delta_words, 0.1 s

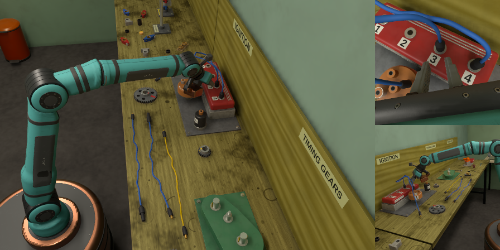R 132 910 1196, 47 75 46, 77 -10 -63, 28. Camera 1884, 2 71 71, 100 -3 0

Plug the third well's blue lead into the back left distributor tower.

R left 32 up 14 near 11 tipnear 5 ccw 10 tipright 3
